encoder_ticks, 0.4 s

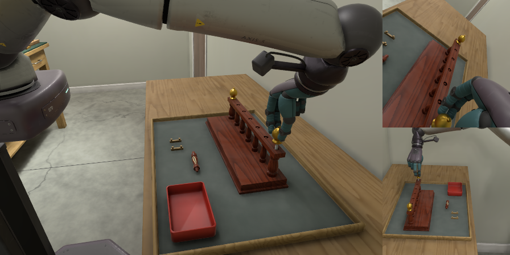R joints 43 74 53 46 -14 81 -100, 641 -156 1007, 0 0 -100, 8 100 0, 18, tips 14 31 124, 23 64 125, 6 65 124, -10 43 56, -22 42 51. Torso joints 781. Base. Camera 393 -567 1265, 13 87 -48, 99 -16 -2
2534,2889,2650,2569,1884,2972,914,18,14,31,124,23,64,125,6,65,124,-10,43,56,-22,42,51,781,0,0,2048

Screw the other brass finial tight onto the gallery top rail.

2537,2895,2647,2574,1883,2964,909,3,16,52,116,21,52,121,6,54,120,-10,43,55,-21,41,52,781,0,0,2048
